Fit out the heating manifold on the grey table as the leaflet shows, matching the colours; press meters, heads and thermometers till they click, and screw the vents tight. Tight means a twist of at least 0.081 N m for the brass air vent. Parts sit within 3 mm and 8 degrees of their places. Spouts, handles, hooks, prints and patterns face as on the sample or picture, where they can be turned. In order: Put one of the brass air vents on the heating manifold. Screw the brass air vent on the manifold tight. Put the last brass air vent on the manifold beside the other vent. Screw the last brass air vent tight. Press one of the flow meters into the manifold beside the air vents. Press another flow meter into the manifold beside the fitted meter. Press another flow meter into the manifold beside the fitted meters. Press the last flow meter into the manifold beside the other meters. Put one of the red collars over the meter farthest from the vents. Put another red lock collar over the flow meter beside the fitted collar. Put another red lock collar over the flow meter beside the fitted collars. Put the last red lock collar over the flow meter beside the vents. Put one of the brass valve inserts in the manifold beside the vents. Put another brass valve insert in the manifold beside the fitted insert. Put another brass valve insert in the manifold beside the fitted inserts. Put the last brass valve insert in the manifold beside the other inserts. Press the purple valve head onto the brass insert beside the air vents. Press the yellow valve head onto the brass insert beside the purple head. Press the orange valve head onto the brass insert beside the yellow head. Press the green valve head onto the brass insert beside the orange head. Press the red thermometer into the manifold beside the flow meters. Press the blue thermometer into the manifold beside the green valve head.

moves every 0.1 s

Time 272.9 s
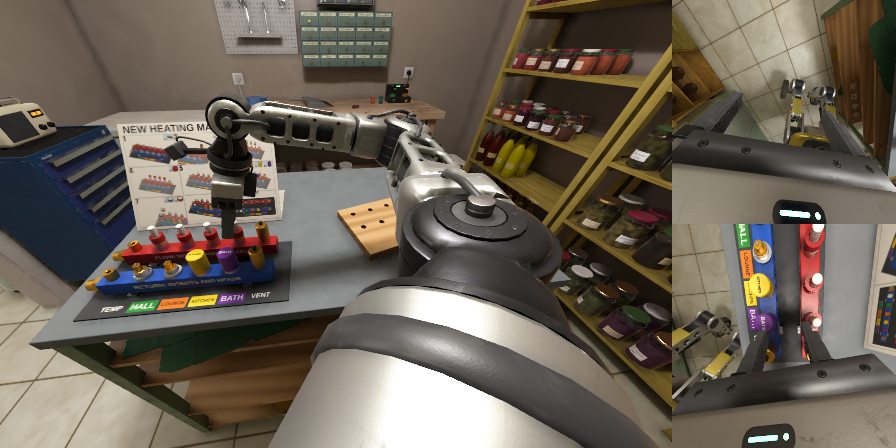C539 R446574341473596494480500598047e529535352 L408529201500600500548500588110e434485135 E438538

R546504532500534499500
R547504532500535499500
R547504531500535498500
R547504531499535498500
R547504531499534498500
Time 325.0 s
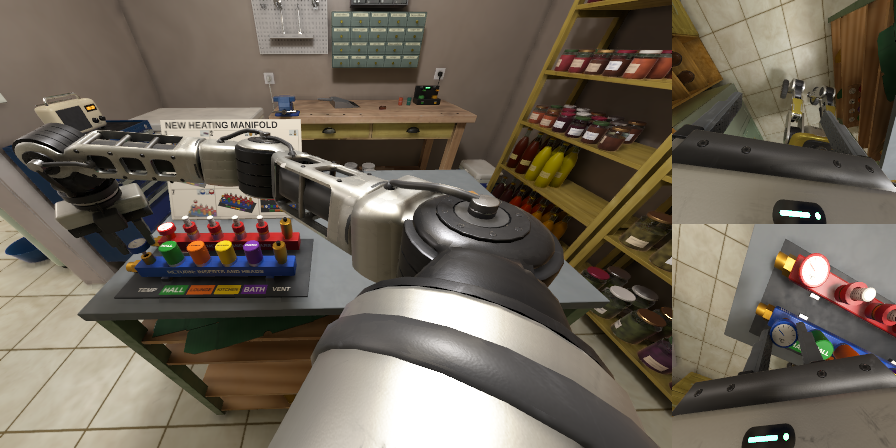C539 R394584337490599513578500563035e472537332 L408530201500600500548500588110e434485135 E438538

R500510500
R500512500
R500512500
R500515501
R500518501
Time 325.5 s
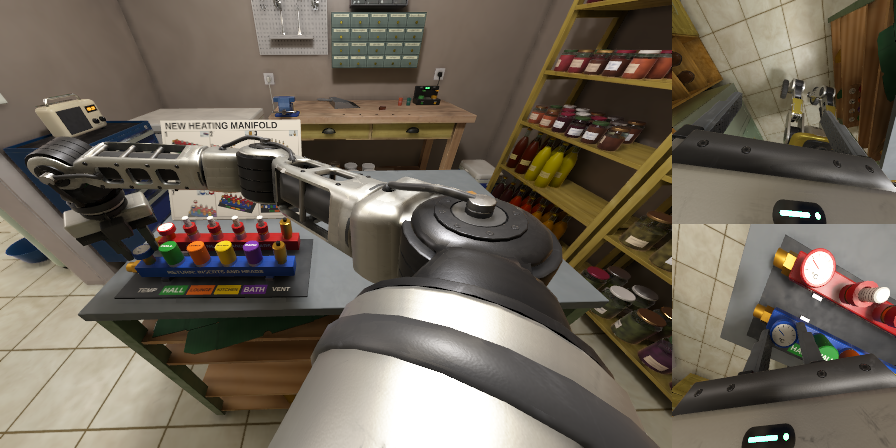C539 R394588337489598514578500563035e472539332 L408530201500600500548500588110e433485135 E438538

R500513501
R500513501
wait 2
R500518501
R499522501
R499522501
R499522501499499499500
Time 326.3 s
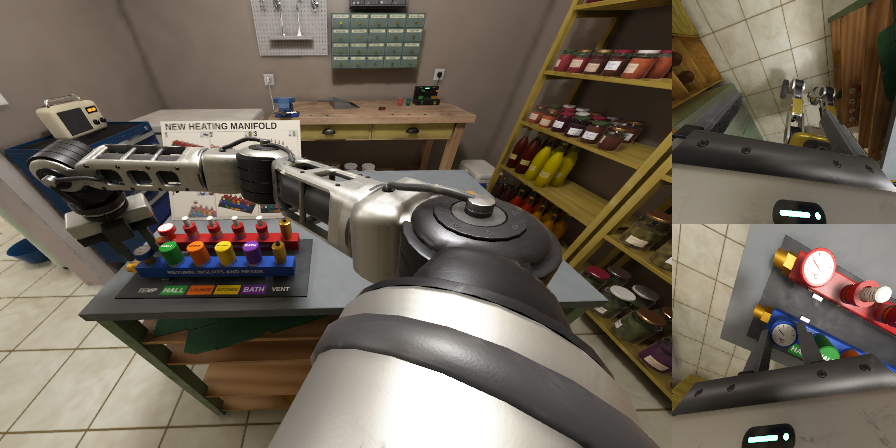C539 R393588337489598514578500563035e471540333 L408530202500600500548500588110e433486135 E438538

hold
hold
R499513501
R500508501
R500504500
